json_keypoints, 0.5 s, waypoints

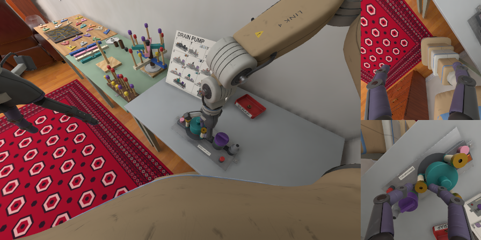R 287 -163 116, 1 1 -100, 100 0 1, 31, tips 0 -24 146, 0 24 147. L 265 241 307, 0 0 -100, 0 -100 0, 126, tips 0 75 146, 0 -74 147. Base. Camera 68 -40 567, 53 -6 -84, -15 -99 -2
{"right": {"points": [286.2, -163.9, 235.8, 261.4, -163.1, 115.6, 312.8, -163.1, 116.0], "thumb": [0.0, -24.4, 145.5], "index": [0.0, 23.6, 146.5]}, "left": {"points": [265.0, 241.0, 427.2, 264.6, 168.3, 307.0, 265.1, 314.4, 307.4], "thumb": [0.0, 74.6, 146.0], "index": [0.0, -74.1, 146.5]}, "base": [0.0, 0.0, 0.000]}

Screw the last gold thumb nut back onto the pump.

{"right": {"points": [287.0, -162.8, 235.8, 267.8, -161.8, 115.8, 306.0, -163.9, 115.8], "thumb": [0.0, -17.6, 146.5], "index": [0.0, 17.2, 146.6]}, "left": {"points": [265.0, 241.9, 427.2, 264.7, 169.2, 307.0, 265.2, 315.3, 307.4]}, "base": [0.1, 0.1, 0.000]}
